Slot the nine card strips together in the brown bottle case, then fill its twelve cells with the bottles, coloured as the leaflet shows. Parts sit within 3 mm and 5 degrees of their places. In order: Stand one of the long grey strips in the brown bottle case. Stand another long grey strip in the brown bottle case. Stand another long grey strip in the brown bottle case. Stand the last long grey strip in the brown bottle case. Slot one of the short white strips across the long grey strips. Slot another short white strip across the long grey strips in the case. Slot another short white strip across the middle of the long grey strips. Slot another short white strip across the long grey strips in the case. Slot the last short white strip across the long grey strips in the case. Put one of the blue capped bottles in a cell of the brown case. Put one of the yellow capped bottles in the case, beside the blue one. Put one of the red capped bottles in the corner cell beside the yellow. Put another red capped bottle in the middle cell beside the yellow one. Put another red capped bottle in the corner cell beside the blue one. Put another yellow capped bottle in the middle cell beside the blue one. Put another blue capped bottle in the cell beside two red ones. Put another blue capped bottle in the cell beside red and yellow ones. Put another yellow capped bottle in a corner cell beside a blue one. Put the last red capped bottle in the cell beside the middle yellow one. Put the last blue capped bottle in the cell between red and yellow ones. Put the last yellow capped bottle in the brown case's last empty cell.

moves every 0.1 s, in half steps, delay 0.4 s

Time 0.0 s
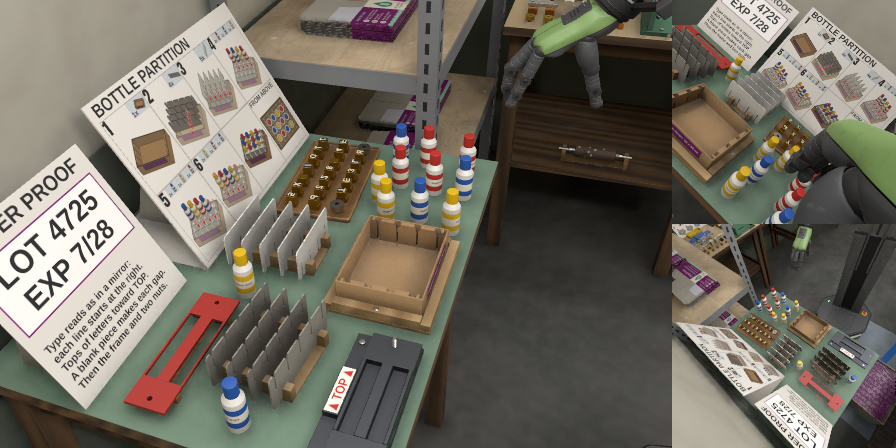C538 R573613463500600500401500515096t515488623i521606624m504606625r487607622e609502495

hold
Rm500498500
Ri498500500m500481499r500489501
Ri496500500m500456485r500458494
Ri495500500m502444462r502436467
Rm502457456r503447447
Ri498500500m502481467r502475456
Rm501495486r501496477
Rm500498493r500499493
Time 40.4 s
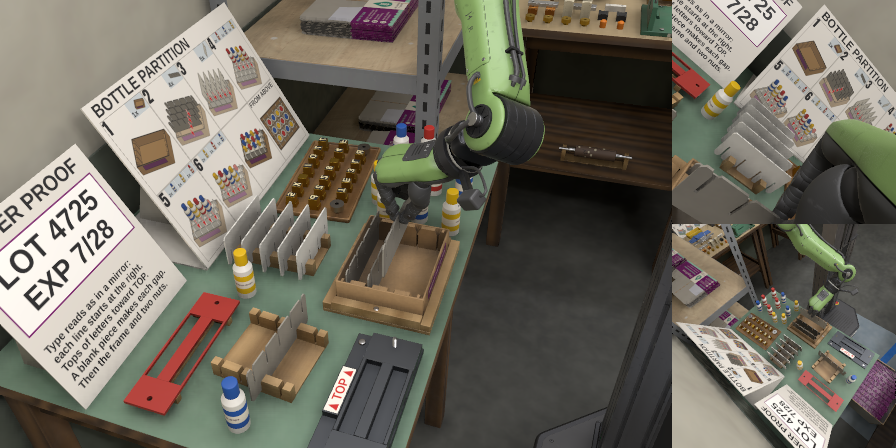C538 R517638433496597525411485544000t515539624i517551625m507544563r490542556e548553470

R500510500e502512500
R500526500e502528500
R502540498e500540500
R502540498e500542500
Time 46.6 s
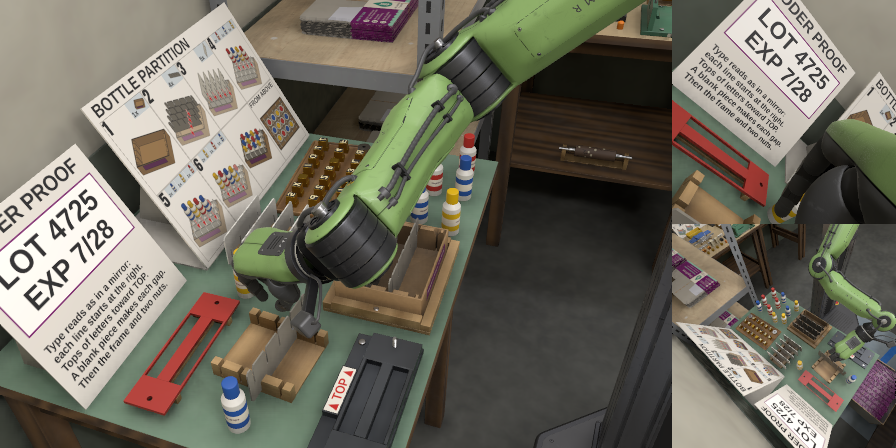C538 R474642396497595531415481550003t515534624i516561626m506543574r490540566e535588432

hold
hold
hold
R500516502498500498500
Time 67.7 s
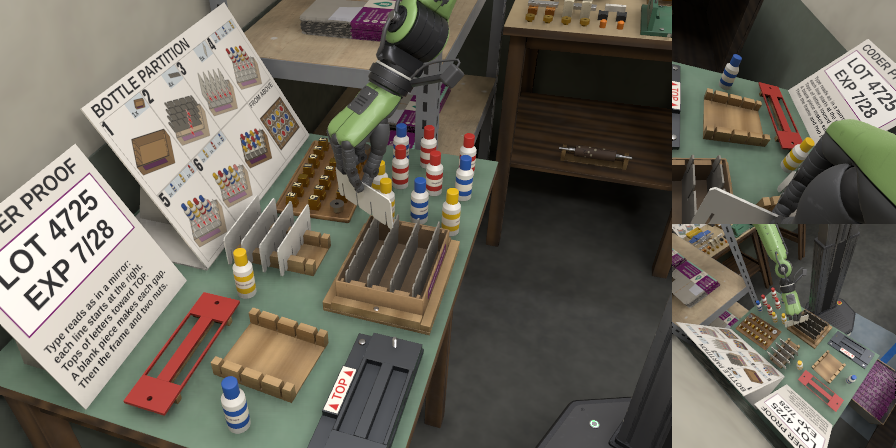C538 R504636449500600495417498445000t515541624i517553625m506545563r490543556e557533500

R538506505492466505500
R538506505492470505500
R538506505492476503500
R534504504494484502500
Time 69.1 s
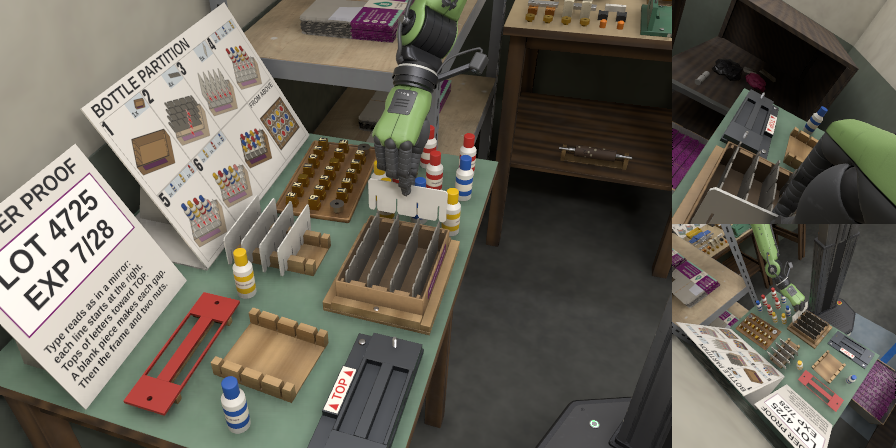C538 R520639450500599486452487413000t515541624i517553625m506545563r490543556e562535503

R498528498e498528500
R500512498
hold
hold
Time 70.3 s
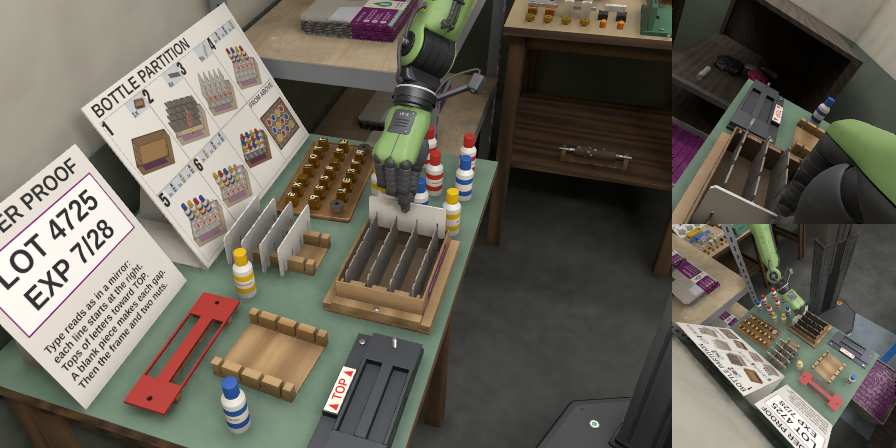C538 R520646450500599486452487413000t516541624i517553625m506545563r490543556e562542503

hold
R500510500e498510500
R500526500e498526500
R500540500e500540500
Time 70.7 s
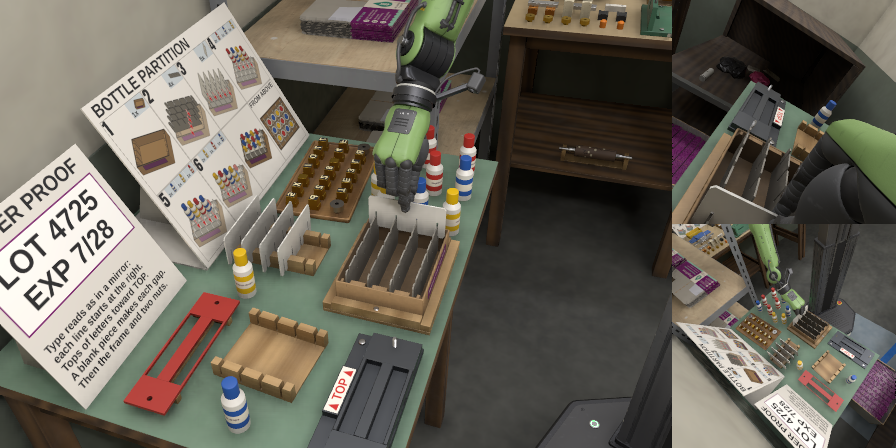C538 R520646450499599486454487412000t516541624i517553625m506545563r490543556e562542503

R500542498e500540500
R500532498e500532500
hold
hold
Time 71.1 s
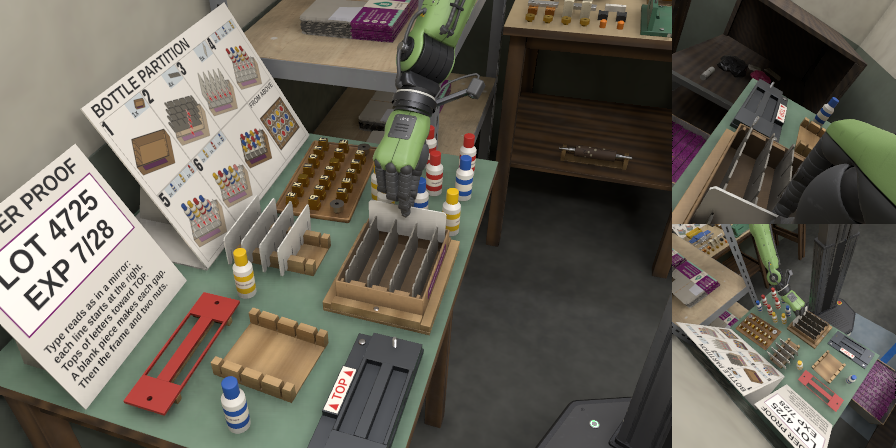C538 R520650450499599486454487412000t515541624i517553625m506545563r490543556e562545503

hold
hold
hold
Rt502510497i502490496
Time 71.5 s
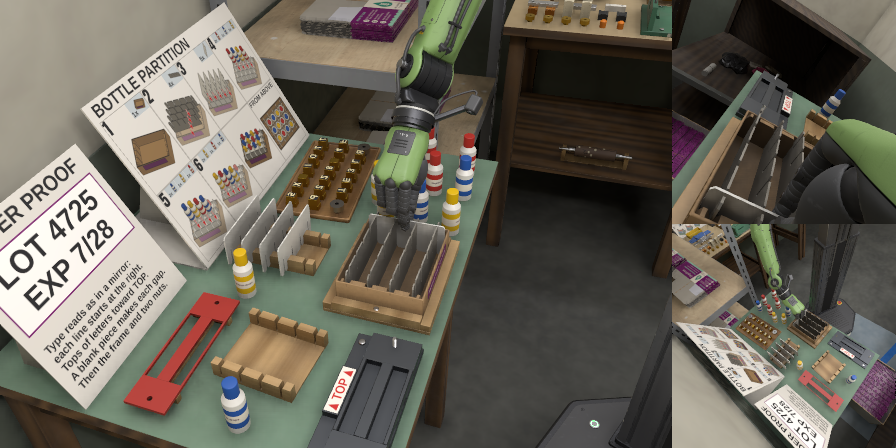C538 R520655450500599486454487412000t515541624i517553625m506545563r490543556e562551503

R500500500t501505499i501495499
Rt500499500i499500500
Rt500498500i500502500
Rt500497499i500503499
Rt500497500i500504500
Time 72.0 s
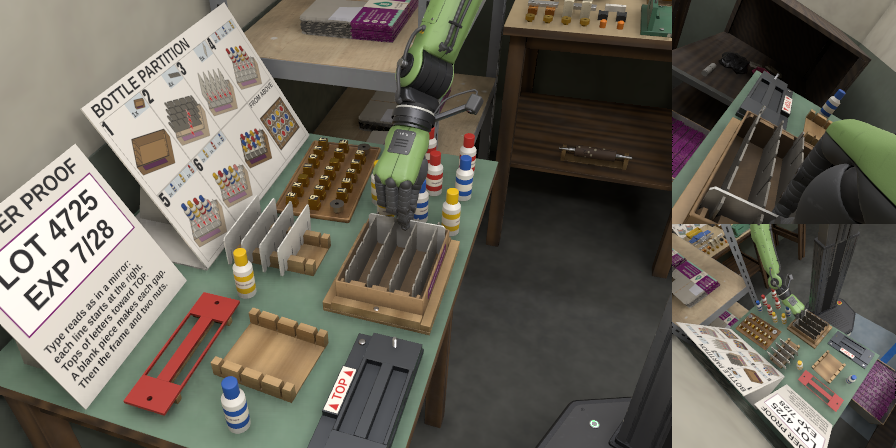C538 R520655450499599486454487412000t515541624i517553625m506545563r490543556e562551503

Rt500496500i499504500
Rm500500502r500499503
Rt500497500i499502500m500499507r500499505
Rr500499505
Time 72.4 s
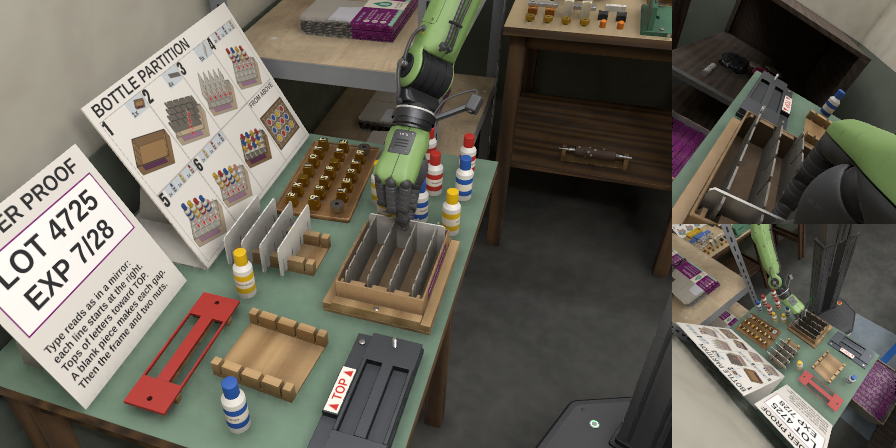C538 R520655450499599486454487412000t515539624i517555625m506545563r490543556e562551503

Rt500497500i500501500m500499505r500499504
Rt500497501
hold
hold
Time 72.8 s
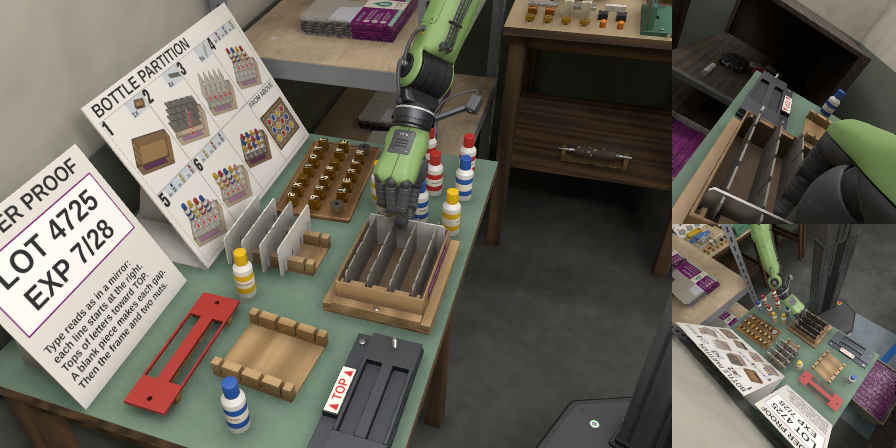C538 R520655450499599486454487412001t515536624i516559625m506545565r490542558e562551503

R500492500500492500500
R498484502498482500500t500497501
R488472503498476500500t500499500m500500501r500500501
R476464502498476498500m500500502r500499502
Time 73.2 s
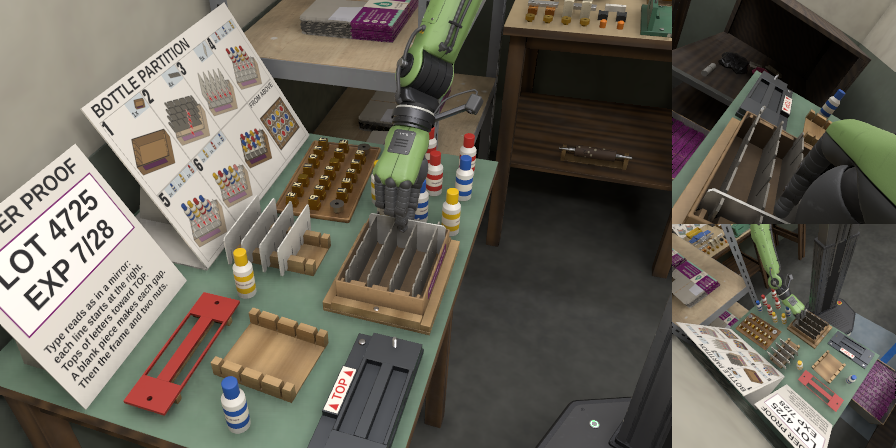C538 R520655450499599486454487412002t515535624i516560625m506544570r490541562e562551503

R452464504502490494500m500500502r500499503
R435470507509510493500t500501500m500500502
R431482507513526493500m500500502
R439492506512534497500m500500502
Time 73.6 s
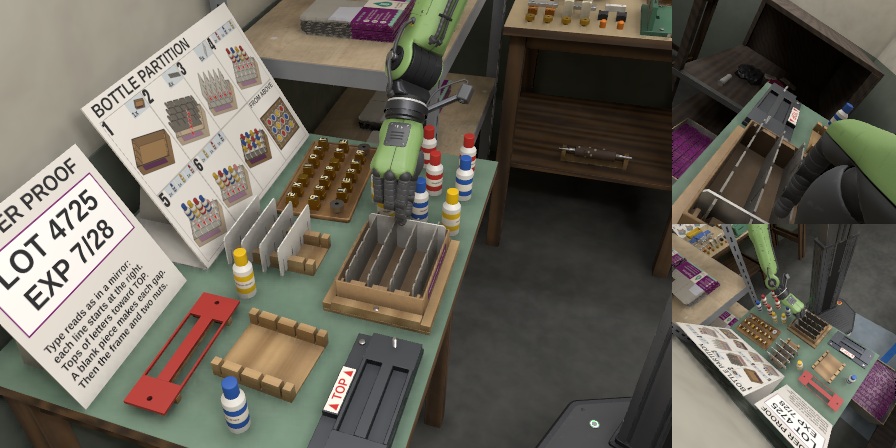C538 R518651450501599485465486407004t515532625i516560625m506544570r490541563e558547502

R445498506512536501500m500500502r500500501
R450500504512538505500
R454502505512538507500
R456502505509538509500
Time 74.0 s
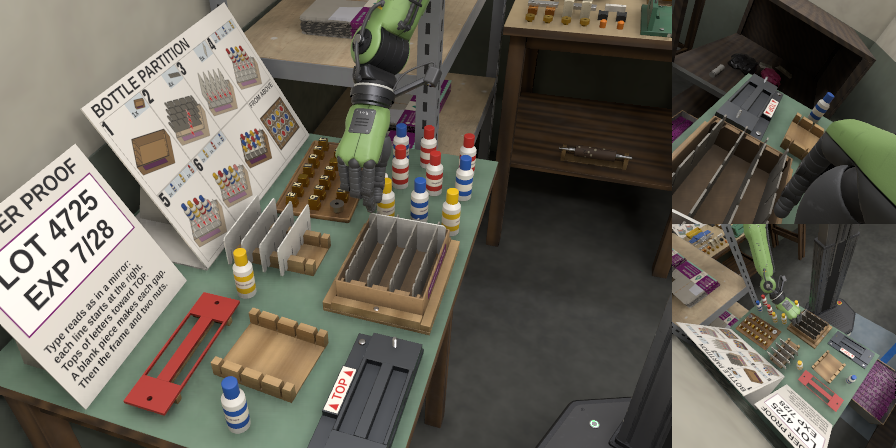C538 R506646452505599490457493410003t515533625i516560625m507544573r490540565e549541497

R460502503507536511500
R462502503505536512500
R466500504503536514500
R468500506501538514500
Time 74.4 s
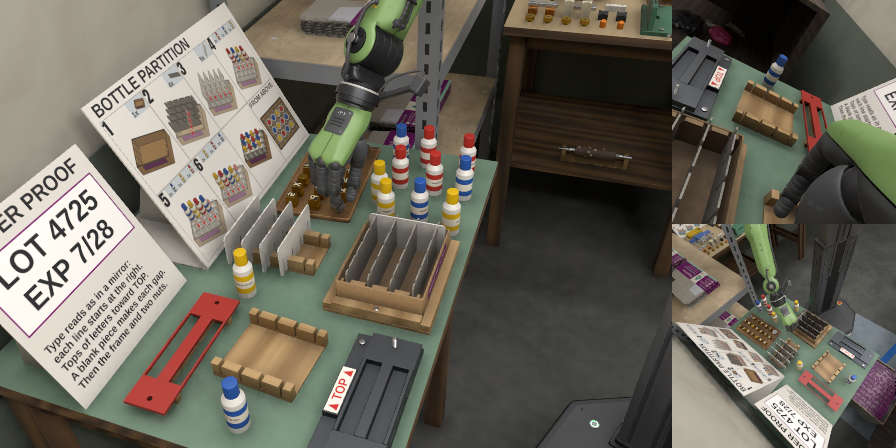C538 R496646453501600497435498424003t515533625i516560625m507544574r490540566e547540496

R470500504501538514500
R470502502499538514500
R468502502499536512500
R468502504499536512500
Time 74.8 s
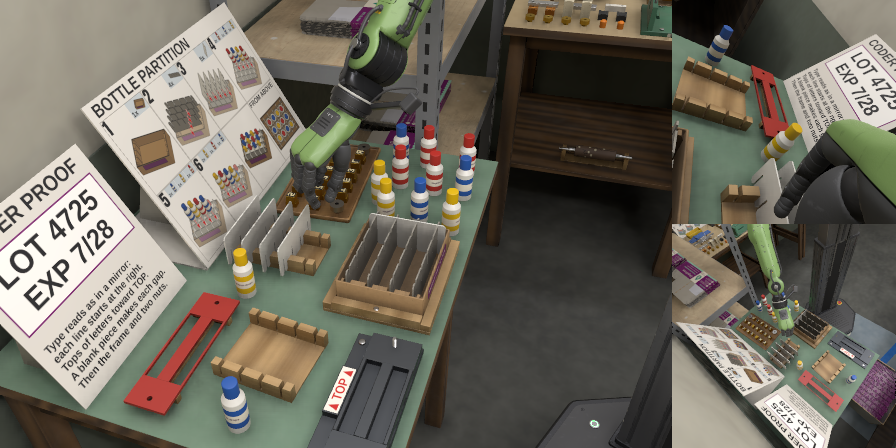C538 R488646454492600501418494444003t515533625i516560625m507544574r490540566e549544497

R466500504501538512500
R466500504501538510500
R464502503501538510500
R462502501501538508500
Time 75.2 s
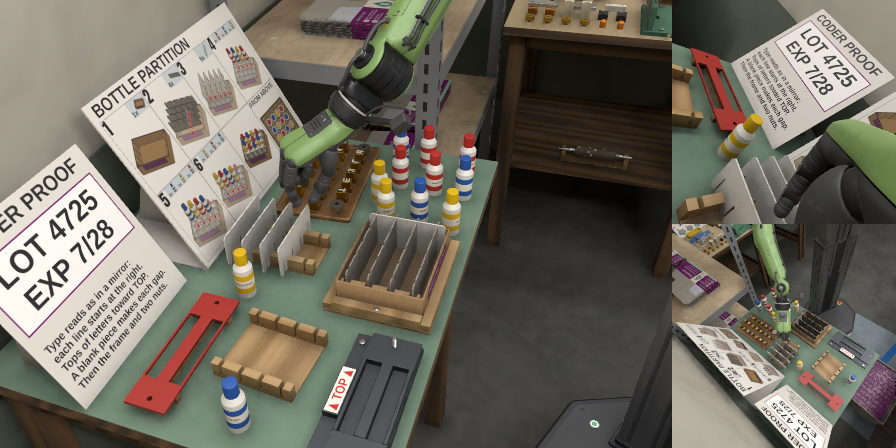C538 R481646455484599504407486467003t515533625i516560625m507544574r490540566e554552497

R460500501502538506500
R458498503502538504500
R458498505504540500500
R458498503502540498500
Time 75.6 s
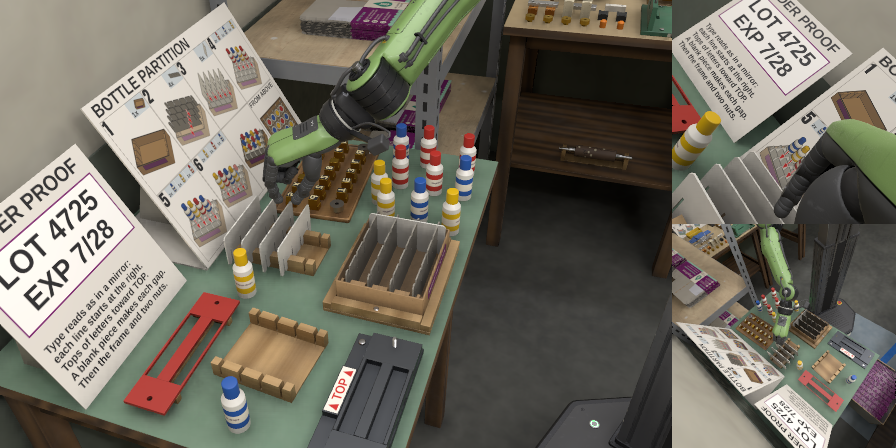C538 R474646456479597510402479493003t515533625i516560625m507544574r490540566e557563493

R456496505500538496500
R453496507500534494500
R457496507498528494500
R466496506498522496500
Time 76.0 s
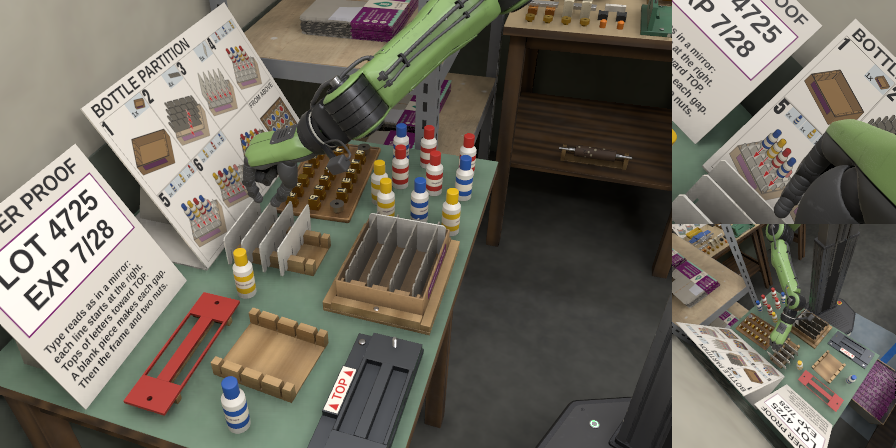C538 R466647457481597517405478520003t515533625i516560625m507544574r490540566e557575483

R479496507498512498500
hold
hold
hold
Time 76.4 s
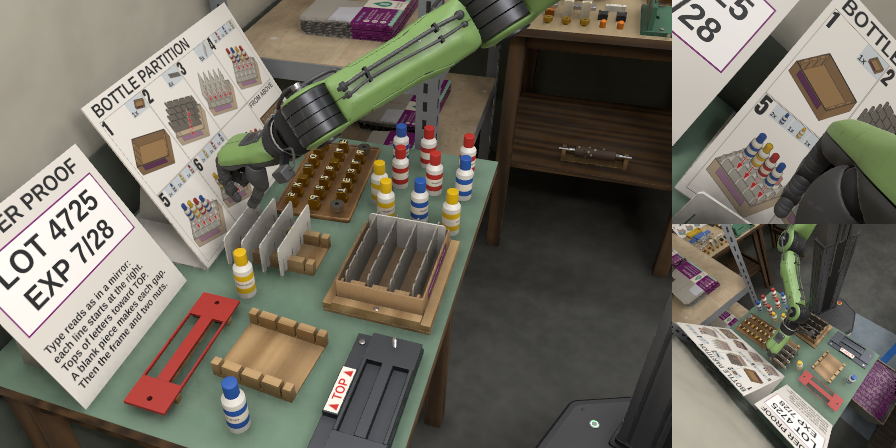C538 R457647458489598519411482542003t515533625i516560625m507544574r490540566e550580469

hold
hold
R500516498498500498500
R500532500496498496500
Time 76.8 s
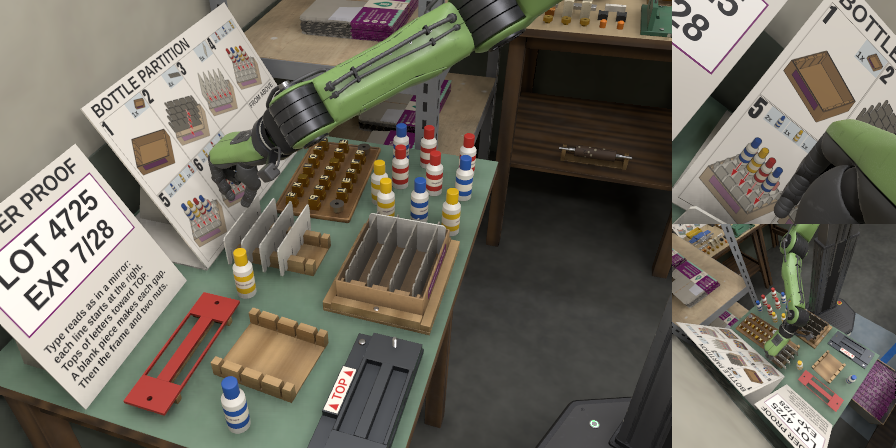C538 R456647458491598519412483545003t515533625i516560625m507544574r490540566e548581465

R502540500494498498500
R500534502494498498500
R500526500
R500518500
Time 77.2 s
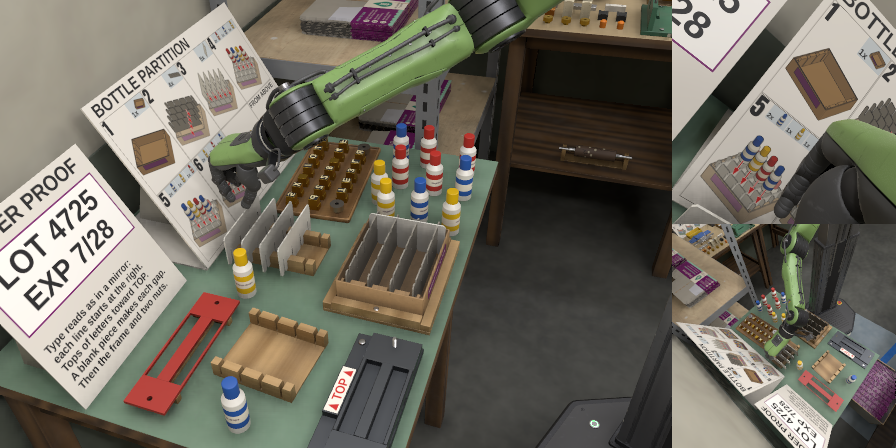C538 R456649458492598518412484545003t515533625i516560625m507544574r490540566e548581465

R500508500498500500500
hold
hold
Rt500505500i500497500
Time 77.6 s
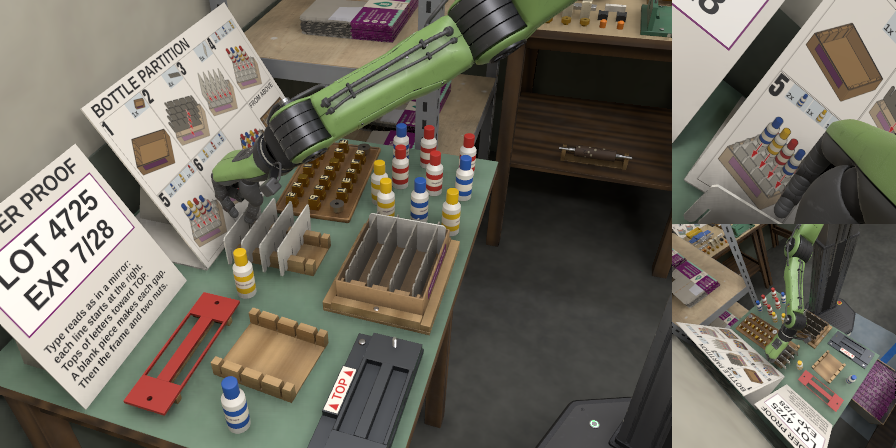C538 R456655458493599515411487544003t515533625i516560625m507544574r490540566e547582461

Ri500496500
Rt500506500i500496500
Rt500505500i500496500
Rt500505500i501496500
Ri501495500
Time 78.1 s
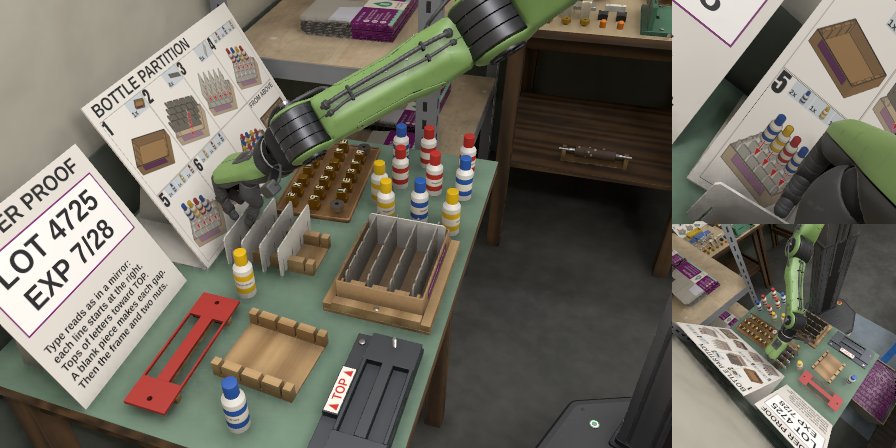C538 R456656458493599514411487544002t515534625i516559625m507544574r490540566e547583460

Rt500504499i500498499
Rt501508497i501494497m500500499r500501498
Rt501512495i501490495m500500497r500500497
Rt501512495i502489495
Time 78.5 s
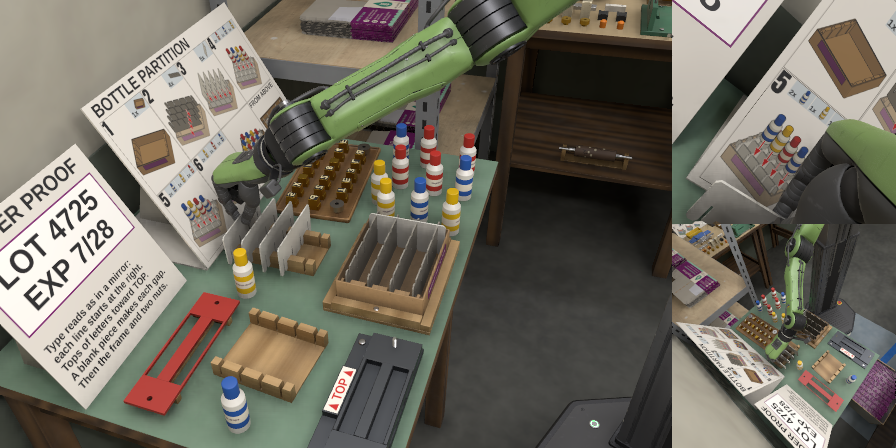C538 R455656458493599514411487544000t515540625i516555626m507544574r490540566e547583460

Ri502489496m500500497r500500497
Rm500500497r500500497
Rm500500497
Rm500500497r500500497
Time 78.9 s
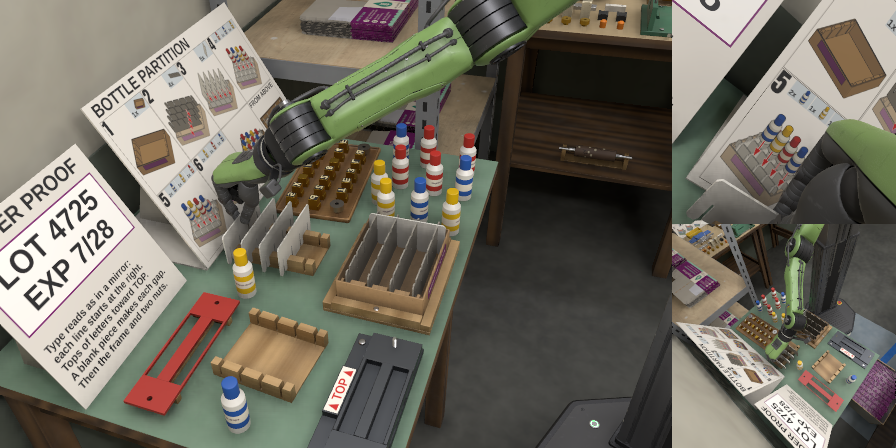C538 R455656458493599514411487544000t515542624i516554625m507544572r490540564e547583460

hold
Rm500500497r500501497
R502490500e502492502
R502474500e502476502
R500456500m500500497r500501498e502460504
R500446500e502454506
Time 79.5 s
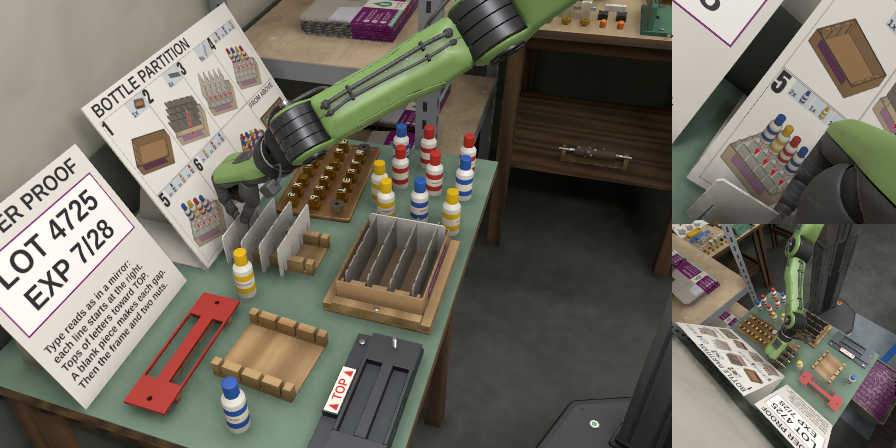C538 R455656458493599514411487544000t515542624i516554625m507544568r490540559e547583460

R500440500e501450508
R502444502m500501499r500501499e502452506
R500454502e500454500
R500470500e499460492
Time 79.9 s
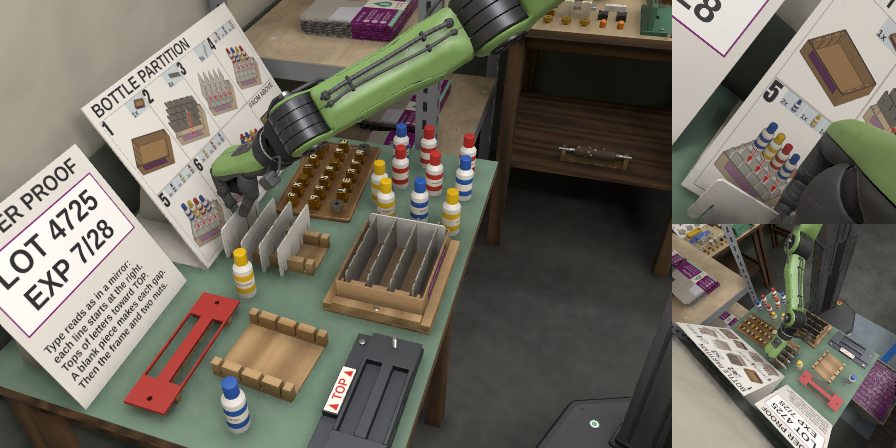C538 R456651458493599514411487544000t515542624i516554625m507544565r490541557e547578460

hold
hold
hold
R500500500
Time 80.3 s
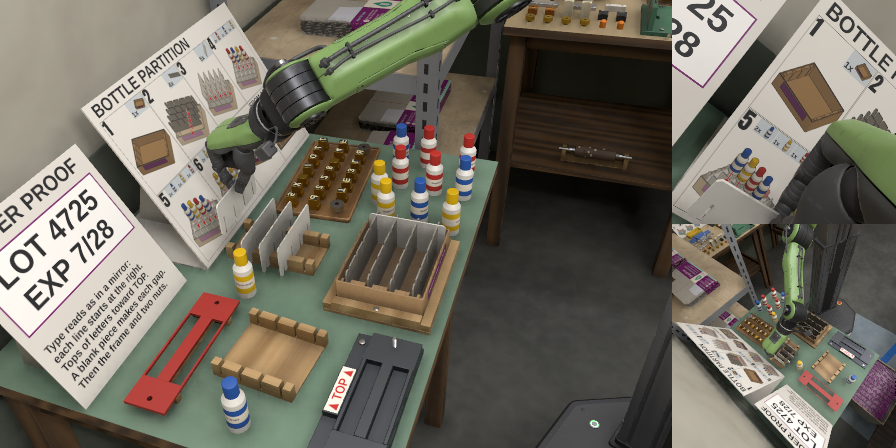C538 R456640458493599515411487544000t515542624i516554625m507545563r490543556e547568461

hold
R504498498
R516498495500498502500
R531496492502492504500
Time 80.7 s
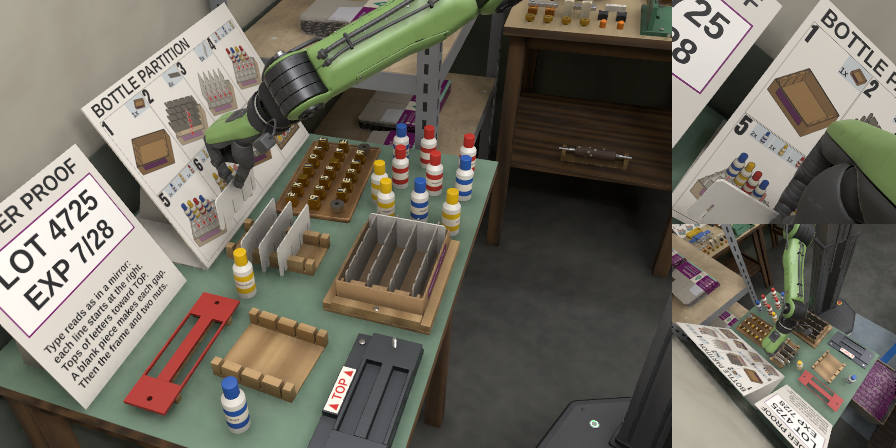C538 R456639458493599514411487544000t515542624i516554625m507545563r490543556e547565460

R547496489502482504500t502510497
R557496486502474504500
R559498484502466504500
R555498484500462504500
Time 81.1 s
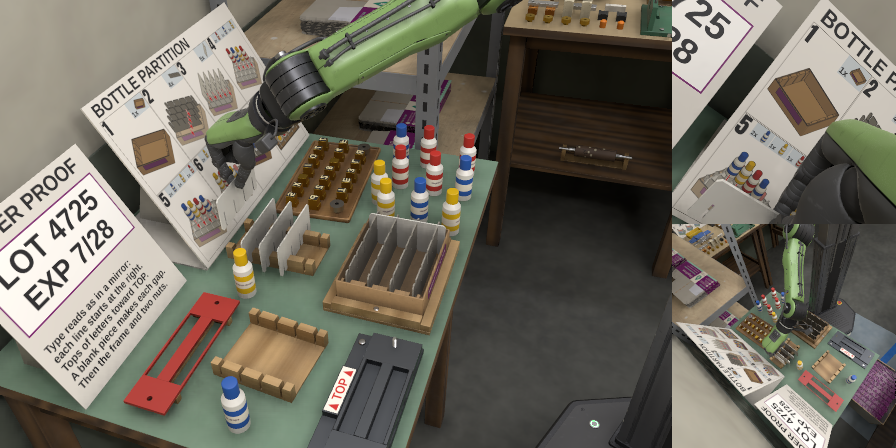C538 R457639458493599514411487544000t515542624i516554625m507545563r490543556e548566461

R551500486500462502500
R549500486500462500500
R547500485500462498500
R547498487500462498500
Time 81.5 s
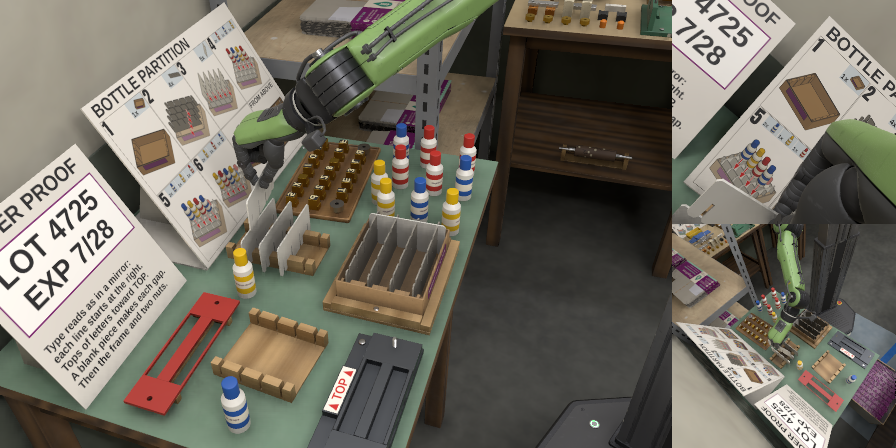C538 R467637456487598514405483528000t515542624i517554625m507545563r490543555e557564475

R545498489500462496500
R545498489500462496500
R543498489500462496500
R543498489500460496500
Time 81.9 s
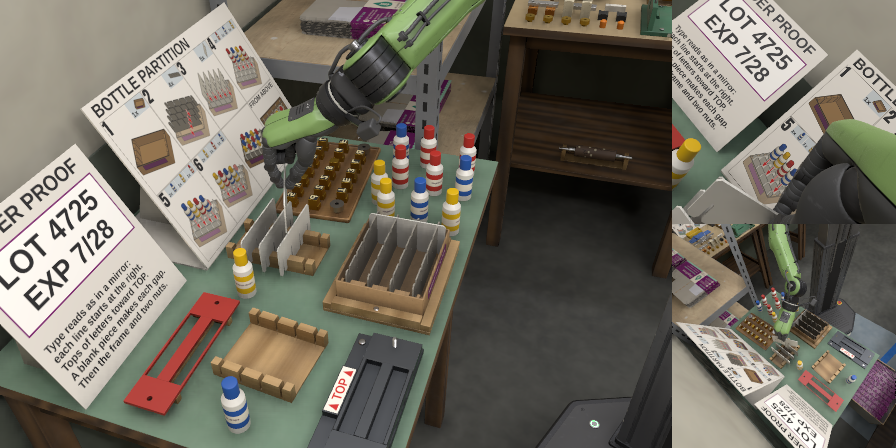C538 R476637453483598510401483501000t515542624i517554625m507545563r490543555e561558487

R543498489502460494500
R541496489502462496500
R539496489502462496500
R541496489502462496500
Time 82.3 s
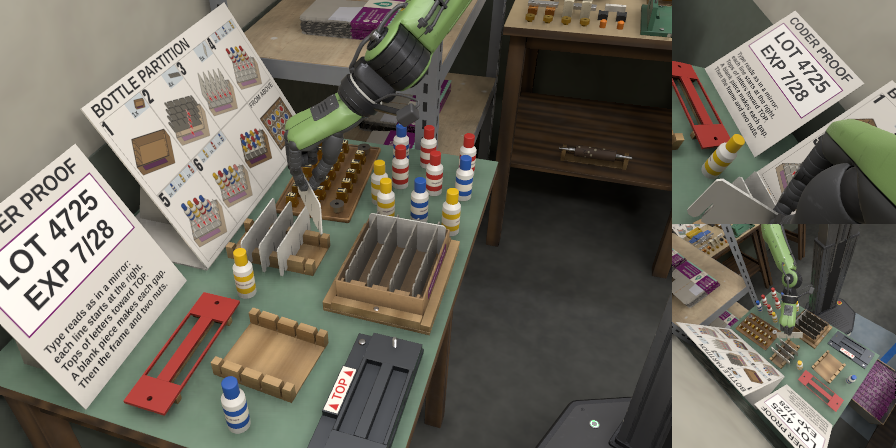C538 R485636450483598506404485475000t515542624i517554625m507545563r490543555e562550494

R541496489502462496500
R543496489502462496500
R543494487502462496500
R547496487502462496500
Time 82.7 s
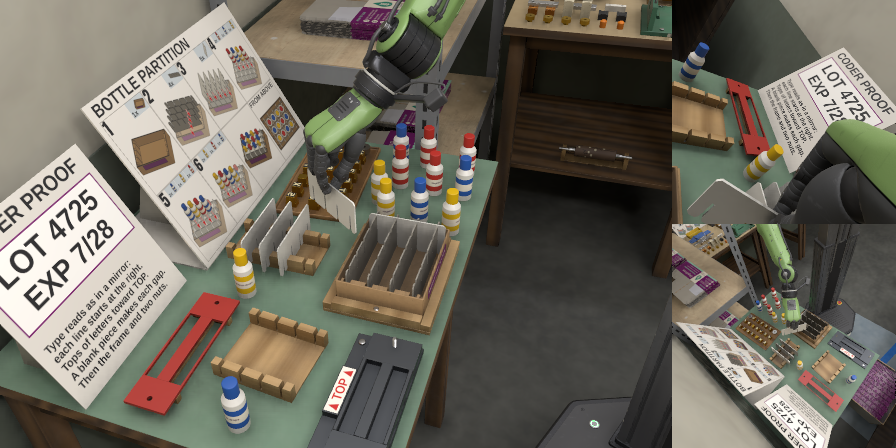C538 R493636448485599504415489449000t515542624i517554625m507545563r490543556e561543498

R547496487500462496500
R551498488500464498500
R551504488496470500500
R549514490494478502500
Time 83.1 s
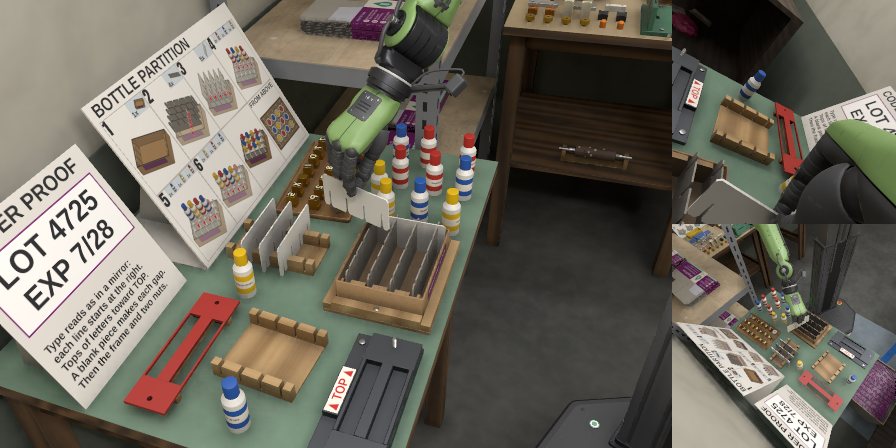C538 R502635445486599502431492428000t515542624i517554625m507545563r490543555e560537500

R536522495492490505500
R522522500492498505500
R508514501494502504500
R502504500
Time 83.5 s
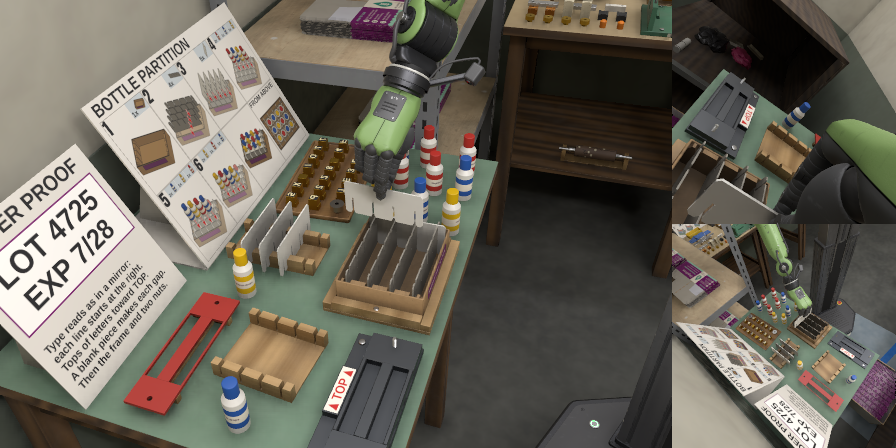C538 R512635443487599498451492413000t515542624i517554625m507545563r490543555e559534501

hold
hold
R502498502502500500500
R502498502504500500500
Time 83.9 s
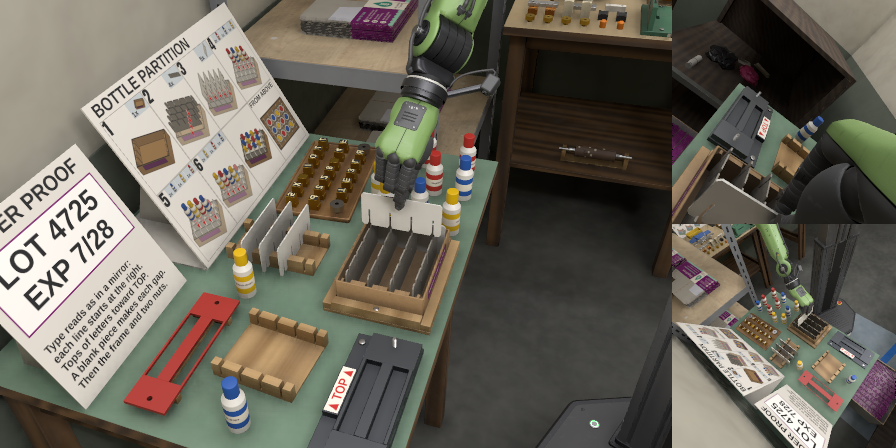C538 R517639442484598492455486412000t515542624i517554625m507545563r490543555e566540502

R502498502504502500500
hold
hold
R500500500
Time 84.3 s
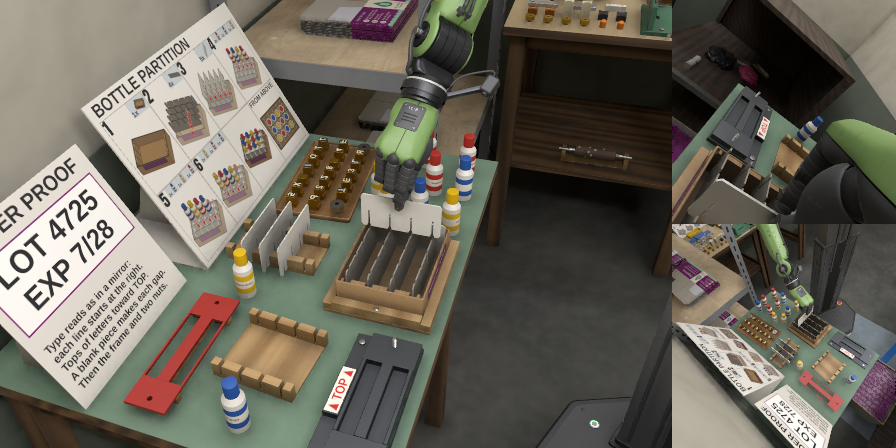C538 R517639442485599492455486412000t515542624i517554625m507545563r490543555e566540502

R500510500e502510500
R500524500e502526500
R500536500e500538500
R500536498e500536500
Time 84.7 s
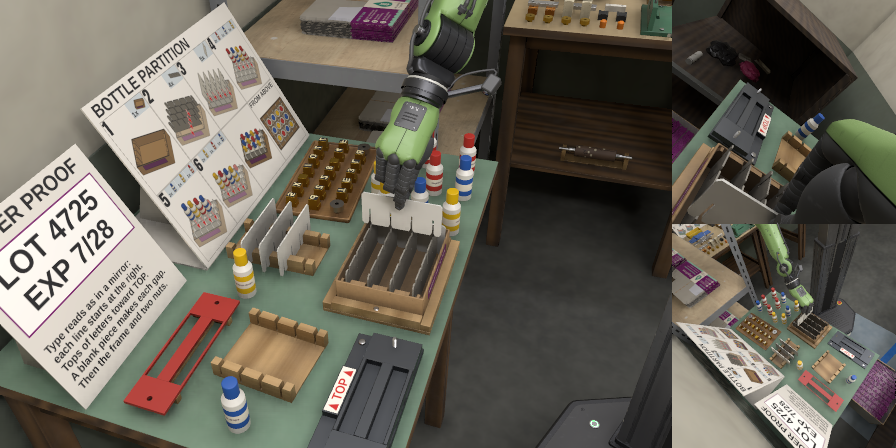C538 R517639442485599494455488412000t515542624i517554625m507545563r490543555e566539502

R500524498e498526500
hold
hold
hold
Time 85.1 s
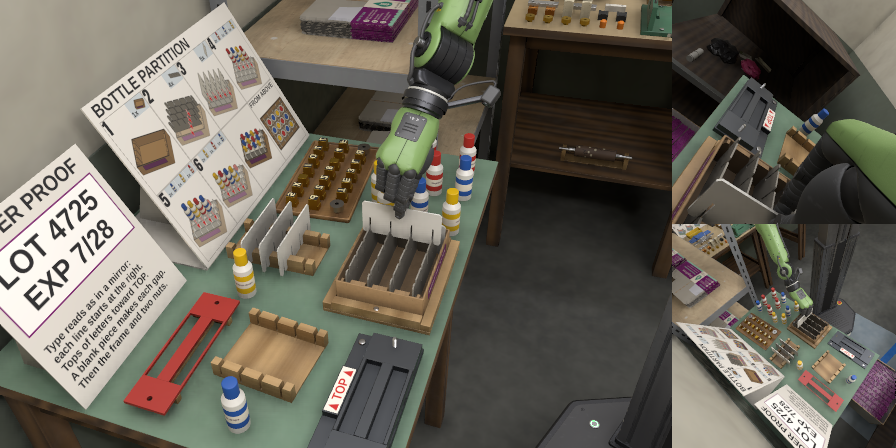C538 R517644443484599494455488412000t515542624i517554625m507545563r490543555e566544502

hold
hold
R500506500
R500518500t503511496e500518500
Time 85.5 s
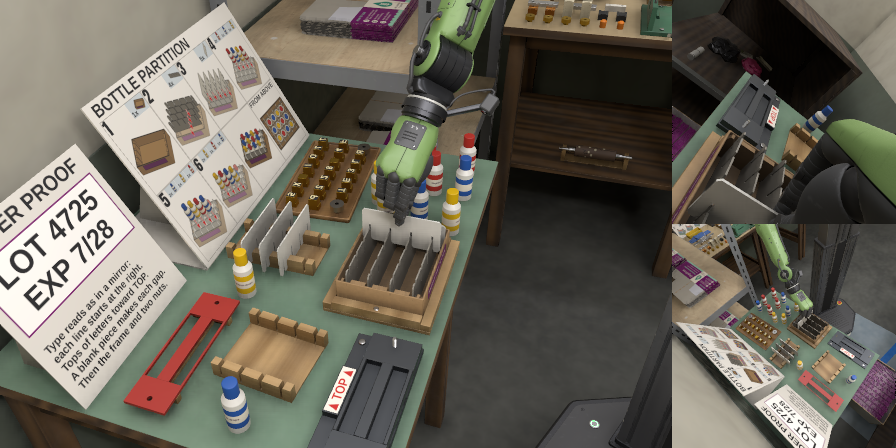C538 R517646442484599494455488412000t515542624i517554625m507545563r490543555e566547502

R500534500e500534500
R500542500e498542500
R500536498e498536500
R500520498e498520500
hold
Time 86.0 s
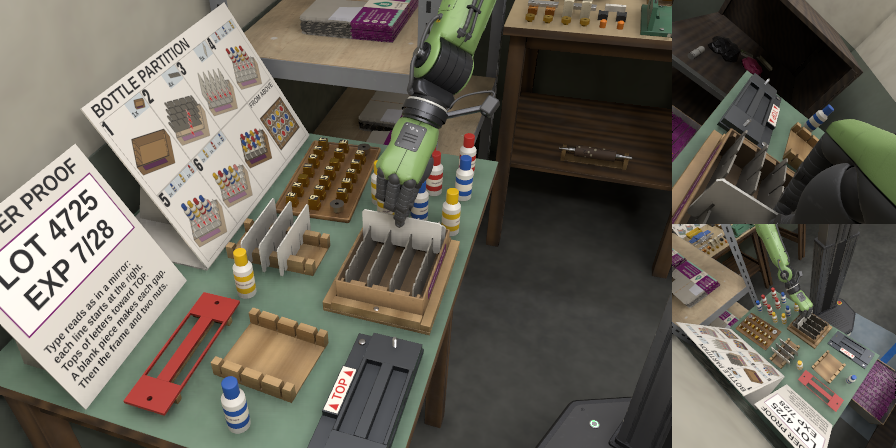C538 R517648442484599494455488412000t515542624i517554625m507545563r490543555e566548502

R500500500
hold
hold
Rt501510497i501490497
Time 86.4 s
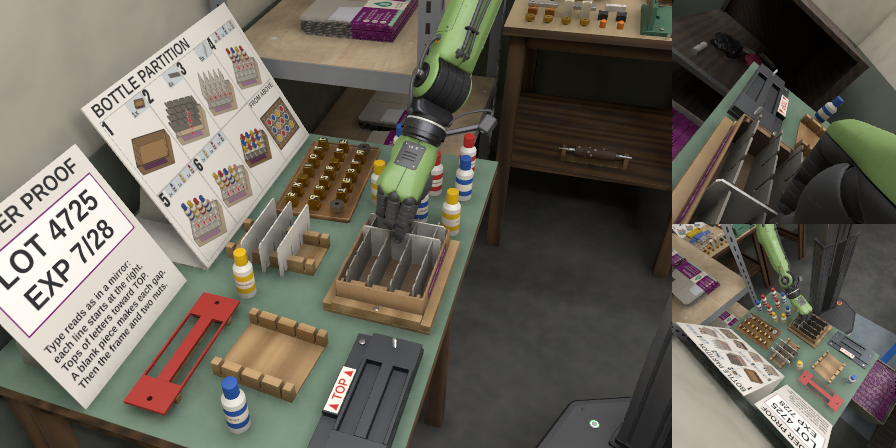C538 R517655442484599494455488412000t516542624i517554625m507545563r490543555e566555502

Rt501504499i501496499
Rt500499500i500501500
Rt500498500i500502500
Rt500497500i499503500
Rt500496500i499504500
